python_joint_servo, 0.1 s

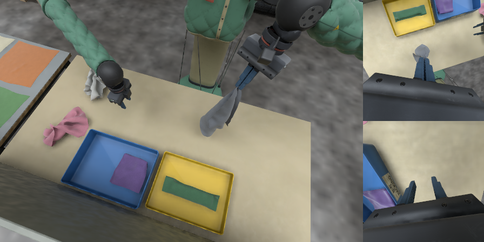R joints 92 57 -103 116 85 -80 -29, 688 -271 144, 0 -1 -100, -100 2 0, 40. L joints 98 54 -73 124 95 -92 43, 649 174 448, 25 -17 -95, -48 -88 3, 2. Torso joints 716. Base. Camera 988 84 847, -39 -9 -92, -31 95 4
right.servo_j([1.611, 0.989, -1.795, 2.029, 1.490, -1.389, -0.509])
right.gripper.move(0.040)
left.servo_j([1.704, 0.934, -1.277, 2.164, 1.666, -1.609, 0.753])
left.gripper.move(0.002)
torso.move(0.716)
base.move(0.000, 0.000, 0.000)

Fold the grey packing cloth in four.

right.servo_j([1.611, 0.989, -1.795, 2.029, 1.489, -1.388, -0.509])
left.servo_j([1.706, 0.852, -1.281, 2.162, 1.647, -1.605, 0.942])
left.gripper.move(0.000)
